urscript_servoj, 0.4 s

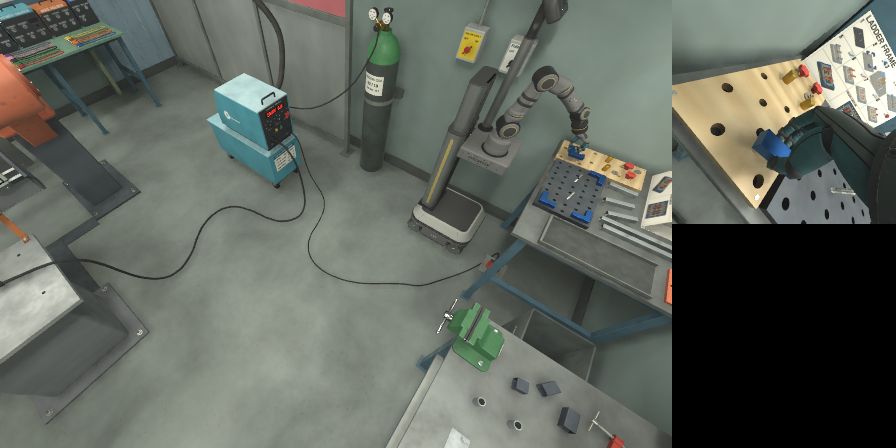R joints -29 2 4 127 -35 26 52, 407 184 248, -7 -6 -100, 99 15 -8, 18, tips 11 22 104, 20 52 105, 3 54 106. Torso joints 492. Base. Camera 150 -1578 1325, -36 43 -83, 78 62 -2
servoj([-0.5097, 0.0379, 0.0617, 2.2107, -0.6194, 0.4588, 0.9017])
rq_move(197)
set_thumb([0.011, 0.022, 0.104])
set_index([0.020, 0.052, 0.105])
set_middle([0.003, 0.054, 0.106])
set_torso([0.492])
set_base([0.000, 0.000, 0.0000])

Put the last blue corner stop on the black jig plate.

servoj([-0.5873, 0.1789, 0.0519, 2.0389, -0.7659, 0.9514, 1.6621])
rq_move(246)
set_thumb([0.014, 0.053, 0.090])
set_index([0.016, 0.033, 0.097])
set_middle([0.004, 0.041, 0.101])
set_base([0.000, 0.000, -0.0003])
